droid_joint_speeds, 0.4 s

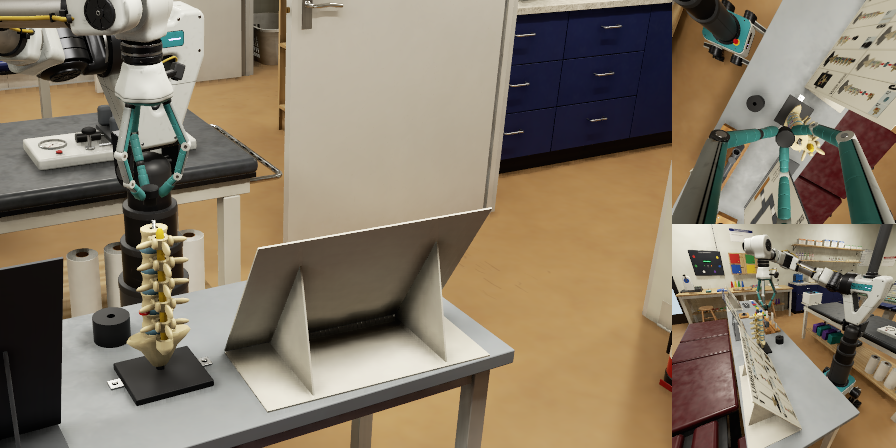R joints 127 53 -112 86 -71 96 -142, 546 -283 312, -1 1 -100, 99 -12 -1, 24, tips 0 -16 199, 16 10 199, -17 10 199. Torso joints 317. Base. Camera 1762 -908 849, -71 58 -40, 62 78 4

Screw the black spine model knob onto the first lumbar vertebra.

[0.00, 0.00, 0.01, 0.00, -0.01, 0.01, 0.00, 0.95, 0.000, 0.000, 0.000, 0.000, 0.000, 0.000, 0.000, 0.000, 0.000, 0.000, 0.000, 0.000, 0.000]
